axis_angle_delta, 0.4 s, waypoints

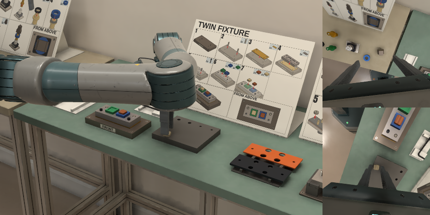R 294 -588 45, -1 0 -100, 99 -14 -1, 33. L 672 37 284, 0 0 -100, 0 -100 0, 128. Camera -1098 -820 817, 88 16 -45, 17 -98 -1

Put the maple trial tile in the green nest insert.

right position: 0.0 0.0 -1.1; rotation: 0.05 -0.07 -1.00 0.6
left position: 0.0 0.0 0.0; rotation: -0.72 -0.69 0.01 0.1
